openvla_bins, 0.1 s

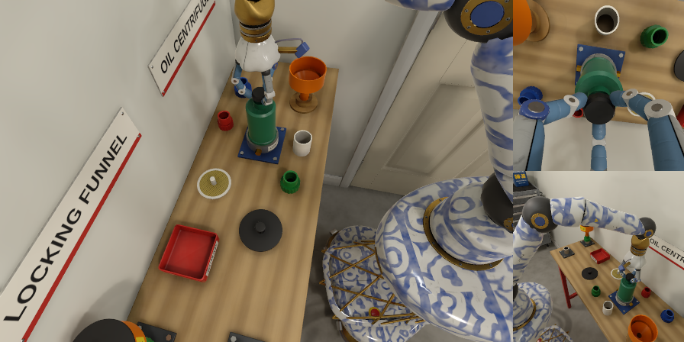R 8 -185 645, 6 51 86, -58 72 -38, 33, tips 0 -24 146, 22 11 146, -21 13 146. Base. Camera 665, -6 -50 -86

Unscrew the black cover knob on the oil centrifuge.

128 128 128 125 106 93 32 128 128 128 128 128 128 128 128 128 128 128 128
